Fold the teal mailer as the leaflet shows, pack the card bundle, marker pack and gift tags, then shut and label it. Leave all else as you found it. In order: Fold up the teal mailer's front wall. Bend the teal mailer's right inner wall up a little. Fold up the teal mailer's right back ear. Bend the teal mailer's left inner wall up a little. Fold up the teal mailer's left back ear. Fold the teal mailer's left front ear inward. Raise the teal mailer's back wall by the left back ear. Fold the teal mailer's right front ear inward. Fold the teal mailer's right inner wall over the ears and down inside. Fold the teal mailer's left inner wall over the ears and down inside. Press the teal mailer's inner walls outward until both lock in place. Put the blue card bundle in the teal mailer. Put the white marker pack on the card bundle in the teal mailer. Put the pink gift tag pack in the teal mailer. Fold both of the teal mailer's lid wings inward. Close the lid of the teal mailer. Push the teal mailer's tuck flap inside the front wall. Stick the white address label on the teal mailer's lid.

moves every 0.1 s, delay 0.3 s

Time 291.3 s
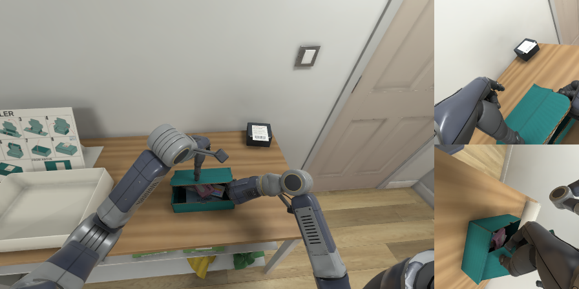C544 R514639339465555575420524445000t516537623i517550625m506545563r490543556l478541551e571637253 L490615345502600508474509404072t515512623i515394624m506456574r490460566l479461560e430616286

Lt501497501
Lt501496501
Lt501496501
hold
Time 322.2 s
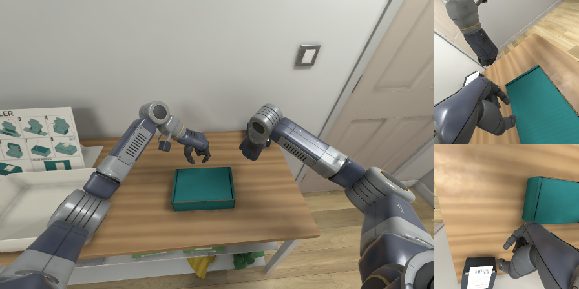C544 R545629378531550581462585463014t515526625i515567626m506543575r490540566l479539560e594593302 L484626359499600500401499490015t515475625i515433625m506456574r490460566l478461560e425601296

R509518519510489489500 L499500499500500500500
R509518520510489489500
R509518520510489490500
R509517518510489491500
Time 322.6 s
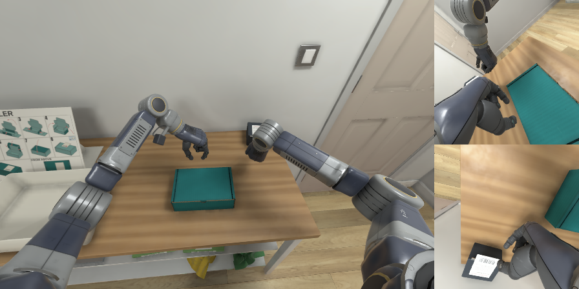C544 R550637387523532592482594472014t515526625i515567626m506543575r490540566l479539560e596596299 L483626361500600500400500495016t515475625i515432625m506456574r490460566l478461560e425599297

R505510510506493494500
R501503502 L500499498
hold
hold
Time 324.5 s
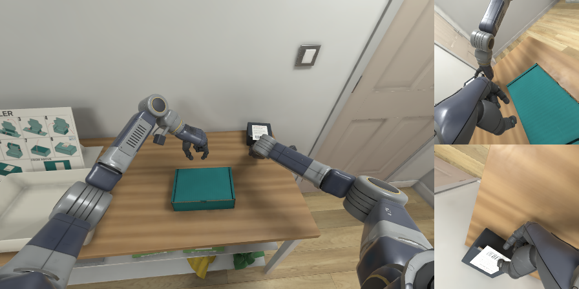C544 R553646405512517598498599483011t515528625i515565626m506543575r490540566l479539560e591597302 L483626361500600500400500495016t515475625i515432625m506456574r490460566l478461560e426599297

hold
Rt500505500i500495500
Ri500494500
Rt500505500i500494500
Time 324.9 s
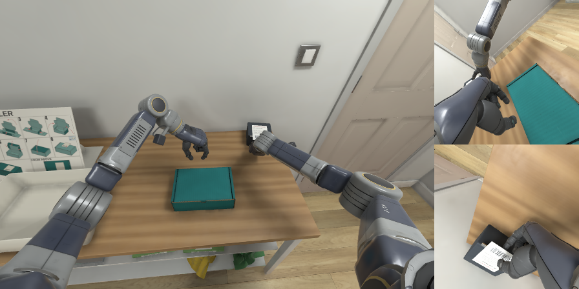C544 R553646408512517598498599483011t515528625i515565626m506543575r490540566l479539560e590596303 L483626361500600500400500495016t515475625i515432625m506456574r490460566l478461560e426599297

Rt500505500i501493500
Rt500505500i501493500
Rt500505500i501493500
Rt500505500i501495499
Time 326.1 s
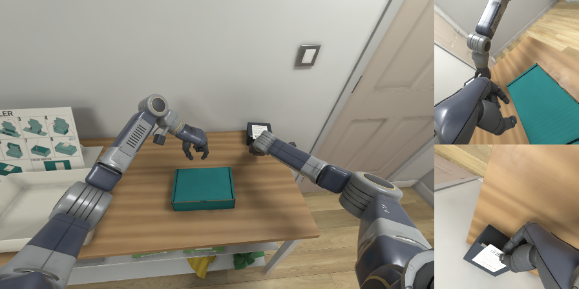C544 R553646408511517598498599483000t515539624i517550625m506543572r490540563l479539557e590596303 L483626361500600500400500495016t515475625i515432625m506456574r490460566l478461560e425599297

Rm500500497r500500497l500500498
R500499498m500500497r500500497l500500498
R500496498m500500497l500500498
R500492498
R500490498m500500497r500501498l500501499
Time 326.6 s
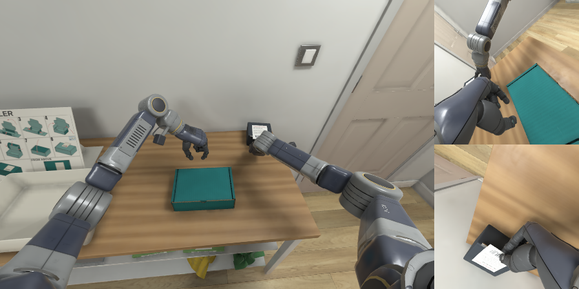C544 R553646408511517598498599483000t515540624i517549625m506543568r490540560l479539554e590596303 L483626361500600500400500495016t515475625i515432625m506456574r490460566l478461560e425599297

R500488498
R500477499
R500466499m500501499r499501499l500501499e505483505
R499462499e506481504
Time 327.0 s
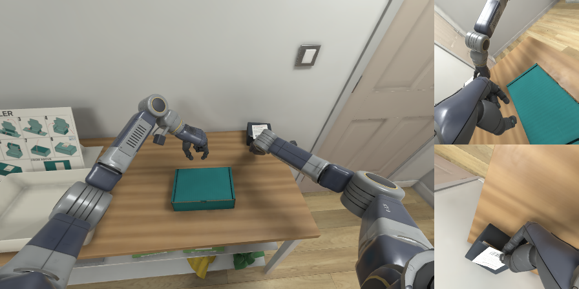C544 R553643408511517598498598483000t515540624i517549625m506544565r491540558l479540552e591595304 L483626361500600500400500495016t515475625i515432625m506456574r490460566l478461560e425599297

R499462499e504482505
R499462499m500501499r500502499l500501499
R500464499
R500478499
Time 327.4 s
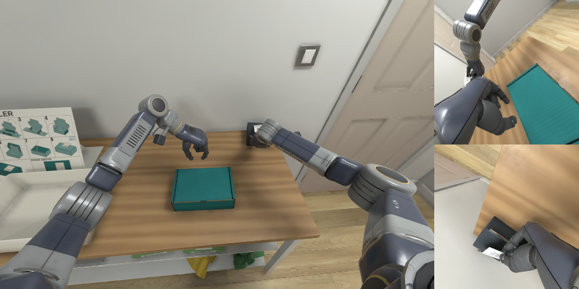C544 R553629408511517598498599483000t515540624i517549625m506544563r490541557l478541552e594588305 L483626361500600500400500495016t515475625i515432625m506456574r490460566l478461560e425599297

R499492499
hold
hold
R486502482500499502500 L500504500500499500500
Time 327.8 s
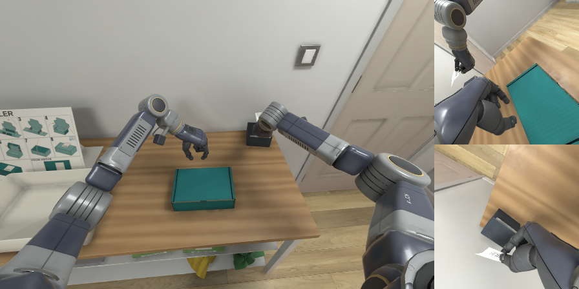C544 R553617408511517598498598483000t515540624i517549625m506545562r490543556l478542551e595583306 L483626361500600500400500495016t515475625i515432625m506456574r490460566l478461560e425599297

R472505465500498503500 L501508500500498500500
R467506458500497504500t504520491 L501506499
R467506459500497504500
R468506460500497503500 L500500499500500500500
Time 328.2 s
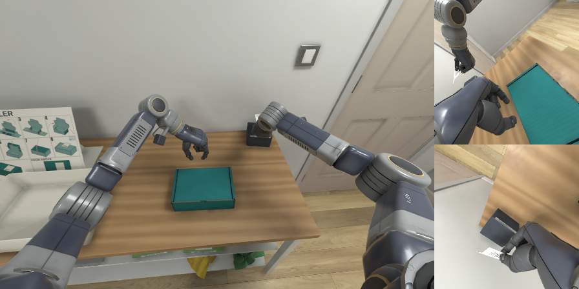C544 R547619400509518598496598482000t515540624i517549625m506545562r490543556l478542551e596585304 L483628361500600500400500493016t515475625i515432625m506456574r490460566l478461560e426600297

R467506460500497503500
R467506460499497504500e494509500
R467506459499497504500e492509501 L499499499
R468506459500498504500
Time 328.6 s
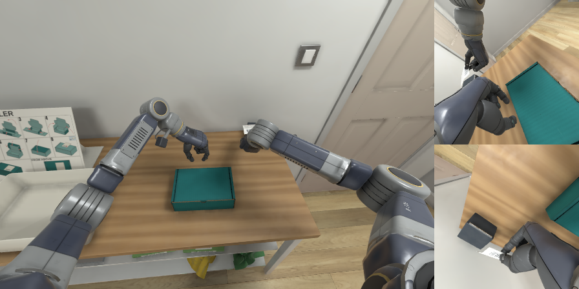C544 R534621384504518598492598482000t515540624i517549625m506545562r490543556l478542551e596591302 L484628361500600500400500493016t515475625i515432625m506456574r490460566l478461560e426600297

R468506460500497503500
R467506460499497503500
R467507460499497504500
R468506460500497504500
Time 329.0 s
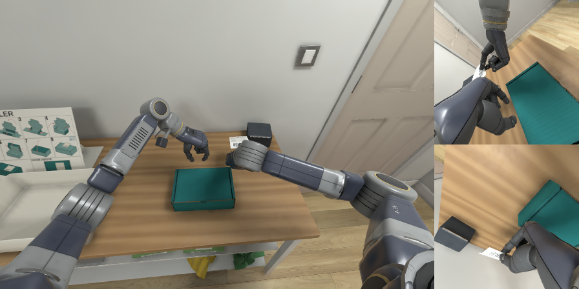C544 R520624366499519598487597481000t515540624i517549625m506545562r490543556l478542551e592596302 L483628361500600500400500493016t515475625i515432625m506456574r490460566l478461560e426600297

R468506460500497503500
R467506459499497503500
R470507462498498504500
R482511477495499502500
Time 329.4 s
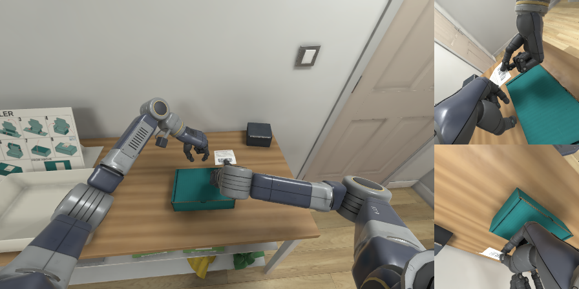C544 R505627349493520598482596480000t515540624i517549625m506545562r490543556l478542551e583602304 L483629361500600500400500493016t515475625i515432625m506456574r490460566l478461560e426600297

R494515492491499500500
R500516500489500499500
R501515501490500500500
R500509500494500500500
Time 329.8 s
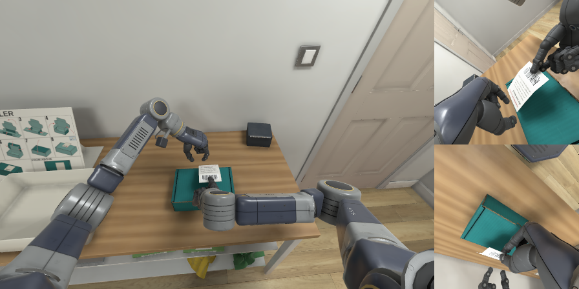C544 R495632336490525596480594473000t515540624i517549625m506545562r490543556l478542551e576606305 L484628361500600500400500493016t515475625i515432625m506456574r490460566l478461560e426600297

hold
hold
hold
R500502499497501500500t506529487i506471484
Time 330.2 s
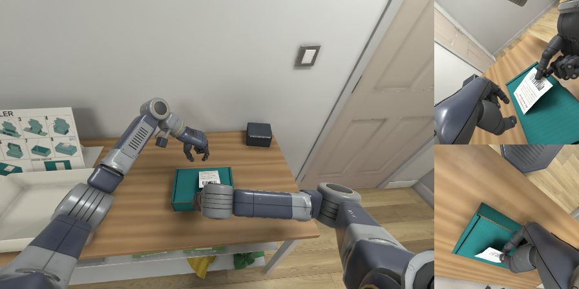C544 R495638336490536593480590462000t515540624i517549625m506545562r490543556l478542551e575607304 L483629361500600500400500493016t515475625i515432625m506456574r490460566l478461560e426600297

R499503498494502500500t506532484i507468481 L502500499
R498504498492503500500t506533483i507468480 L507505497
R498503498493503499500i507468480 L512511494e503504499
R499502498496502500500 L515514493
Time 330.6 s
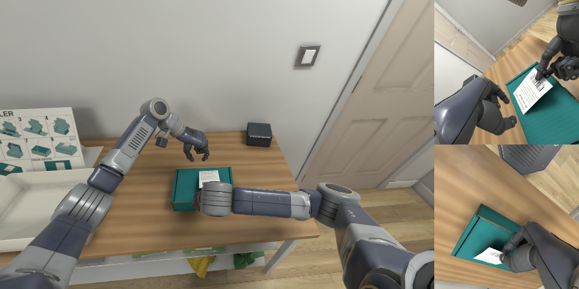C544 R495639336492541591480589459000t515540624i517548625m506545562r490543556l478542551e575607304 L484629361500600500400500493016t515475625i515432625m506456574r490460566l478461560e426600297

R500500499499501500500t507534483 L515515494
L513516494
L511517495
L507517496
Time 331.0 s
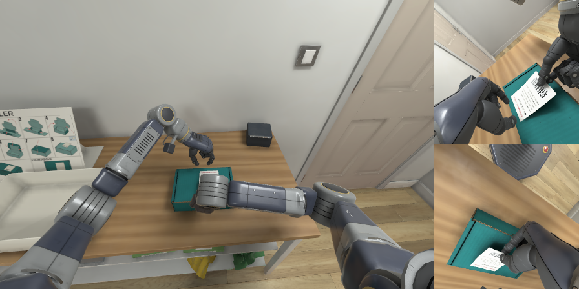C544 R495640336495547588479586453000t515540624i517548625m506545562r490543556l478542551e573607305 L490635359500600500400500493016t515475625i515432625m506456574r490460566l478461560e428603296

L503516498
L501515499
L500512499
L500507498
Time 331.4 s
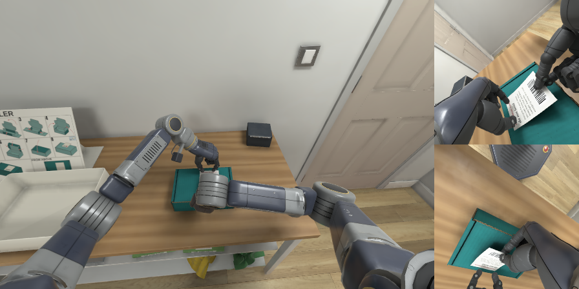C544 R495640336495547588479586453000t515540624i517548625m506545562r490543556l478542551e573607305 L493642358500600500400500493016t515475625i515432625m506456574r490460566l478461560e430606294

Rt505526488i505475486
Rt502509497i502491496
Rt500499500i500501500 Lt500500499
Rt500498500i499502500
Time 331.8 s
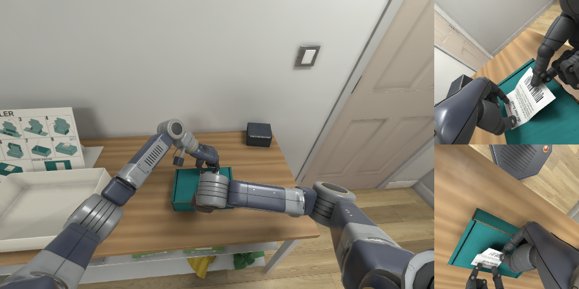C544 R495640336495547588479586453000t515540624i517548625m506545562r490543556l478542551e573607305 L493645358500600500400500493015t515475625i515432625m506456574r490460566l478461560e431607294

Rt500496500i499502501 Li499499501
Rt500496500i499503501
Rt500489500i498517500m500499505r500498504l500499504 Lt500496500i500502500
Rt500492500i497520500m500498507r500499504l500499503 Lt500500501i500498500
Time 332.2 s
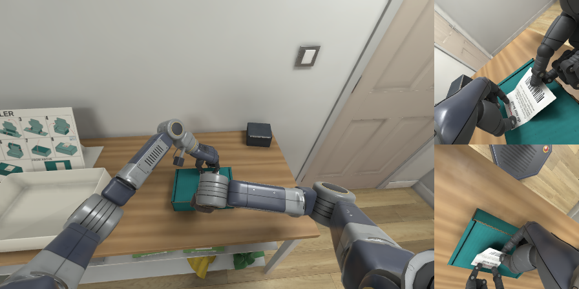C544 R495640336495547588479586453000t515537624i517551625m506545562r490543556l478542551e573607305 L493645358500600500400500493015t515475624i515433625m506456574r490460566l478461560e430607294

Rt501496500i498518498m500499508r500498507l501498506 Li500497500
Ri498511498m500500504r500499504l500500503
Rm500501503r500500503l500501503 Li499497501
Ri499501499m500500502r500500502l500500502 Li499497501
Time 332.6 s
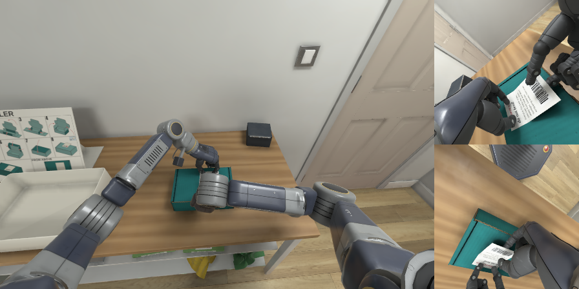C544 R495640336495547588479586453012t515529624i515568625m507543569r490541560l478540554e573607305 L493645358500600500400500493014t515474624i515433625m506456574r490460566l478461560e430607294

Ri500498500m500500503r500500502 L499504499t499502500
Ri500496500r500499503 Lt499502500
Ri500495501l501500501
Ri500495501l501500501
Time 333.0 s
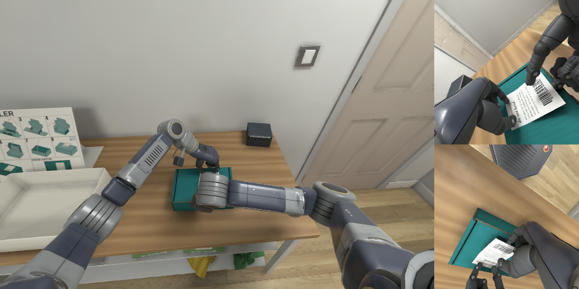C544 R495640336495547588479586454013t515530624i514571624m507544573r490541564l478540558e573607305 L493645358500600500400500493014t516474624i515432625m506456574r490460566l478461560e431607294

Ri500495501 Lt498503500
R501499496i500495500l500499501 Li499497500
R501499493i500495500
R501499492
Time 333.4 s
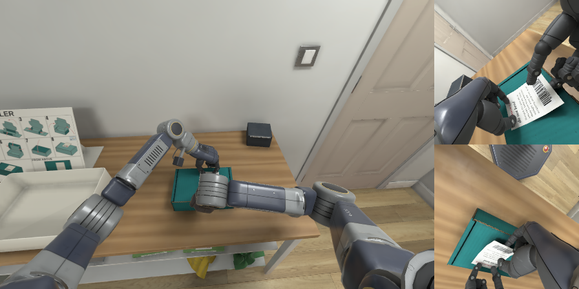C544 R494640336495547588479586453011t515530624i515567625m507544574r490540566l479540559e573607305 L493645359501600500400501493015t515475624i515432625m506456574r490460566l478461560e431607294

R501499491i500497500
R500499493 Lt500501501i500498501
Ri500501500
Lt500500501
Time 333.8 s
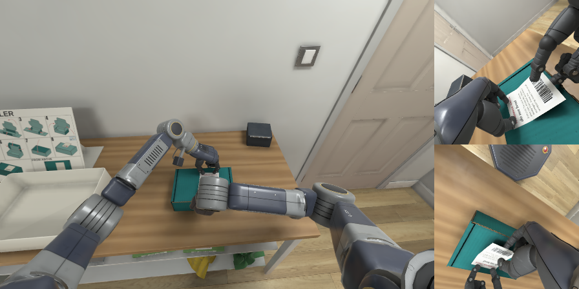C544 R495640333495547588479586453009t515530624i515563625m507544574r490540566l479539560e573608305 L493645359500600500400500493017t514476624i515431625m506456574r490460566l478461560e430607294

hold
hold
Li500499500
R501501500 Lt500501500
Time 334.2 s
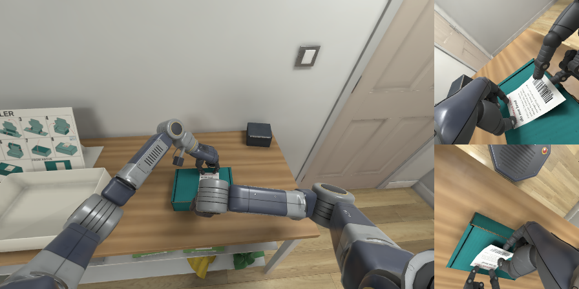C544 R495640333495547588479586453009t515530624i515564625m507544574r490540566l478539560e572608305 L493645359500600500400500493017t515475625i515431626m506456574r490460566l478461560e431607294

hold
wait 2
R500500496 Lt501500500i500500501
R500500493
R500499492
